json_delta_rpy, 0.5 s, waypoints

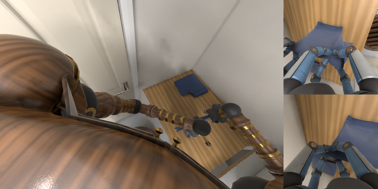R 524 -393 210, 29 -22 -93, -11 96 -26, 7, tips 0 -13 174, 11 -4 172, -4 14 174, -12 1 174. L 362 -270 211, 29 -21 -93, -95 -17 -25, 15, tips 0 16 173, 15 6 173, -1 -18 175, -15 -3 173. Base. Camera 90 24 971, 39 21 -90, 46 -89 0

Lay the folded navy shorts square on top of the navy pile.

{"right": {"position": {"x": 35.8, "y": -4.1, "z": 35.0}, "rotation": {"roll": -0.1, "pitch": -0.1, "yaw": 0.1}, "grip": 0.00, "thumb": {"thumb_x": 0.0, "thumb_y": 18.0, "thumb_z": -12.8}, "index": {"index_x": -25.6, "index_y": 4.3, "index_z": -18.4}, "middle": {"middle_x": 3.9, "middle_y": -29.0, "middle_z": -22.5}, "ring": {"ring_x": 29.4, "ring_y": -0.6, "ring_z": -22.1}}, "left": {"position": {"x": 35.8, "y": -4.1, "z": 35.0}, "rotation": {"roll": 0.2, "pitch": 0.0, "yaw": 0.0}, "grip": 0.00, "thumb": {"thumb_x": 0.0, "thumb_y": -14.2, "thumb_z": -9.9}, "index": {"index_x": -25.8, "index_y": -5.2, "index_z": -19.2}, "middle": {"middle_x": 0.3, "middle_y": 30.1, "middle_z": -20.7}, "ring": {"ring_x": 25.6, "ring_y": 2.9, "ring_z": -18.8}}, "base": {"forward": -0.6, "left": -0.4, "turn_left": 0.0}}
